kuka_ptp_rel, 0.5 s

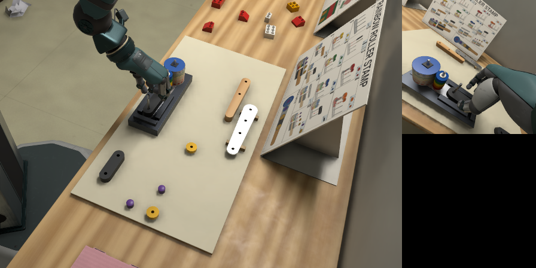R joints 26 76 125 -59 14, 399 -142 81, 9 12 -99, 80 -61 0, 21, tips 15 22 124, 15 72 125, 7 43 74. Torso joints 858. Base. Camera 289 -805 763, 22 59 -78, 97 -24 10

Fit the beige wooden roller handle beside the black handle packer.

PTP_REL {A1 -2.42, A2 -8.56, A3 -0.05, A4 8.64, A5 2.20}
GRIP(25.7)
SET_thumb({thumb_x 0.7, thumb_y -3.4, thumb_z -0.1})
SET_index({index_x 0.0, index_y 2.9, index_z 0.0})
